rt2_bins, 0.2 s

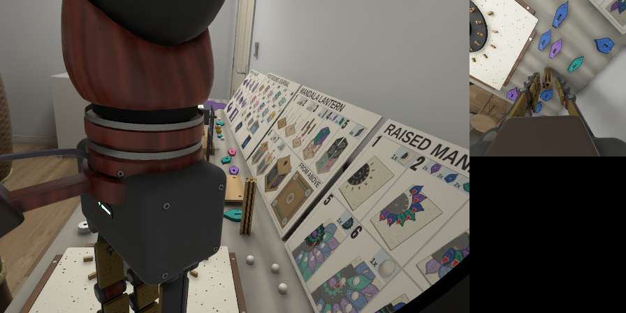R 785 -336 119, -1 1 -100, 85 -53 -1, 36. Base. Camera 868 -489 359, -18 92 -34, 97 22 9

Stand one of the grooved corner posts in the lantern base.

0 128 128 128 128 128 128 236 128 128 128
